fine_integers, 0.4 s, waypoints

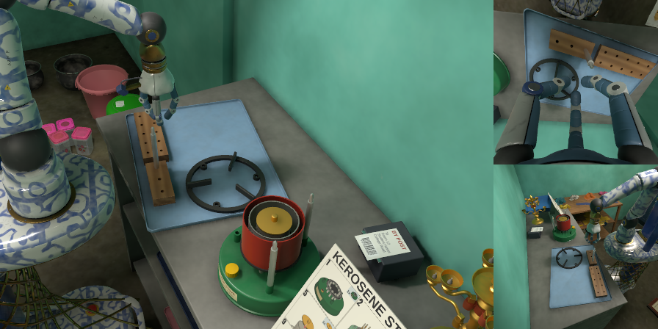R 376 121 235, 2 0 -100, 21 98 0, 20, tips 0 -18 146, 15 9 146, -16 9 147. Base. Camera 284 -960 1052, 22 70 -68, 96 -26 4
37573,12096,23544,3322,31079,27,2022,0,-1795,14644,1535,927,14621,-1597,923,14687,0,0,0

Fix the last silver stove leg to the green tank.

35421,14829,21423,933,31397,-20,2000,0,-1751,14569,1455,865,14565,-1582,925,14691,-1,0,1
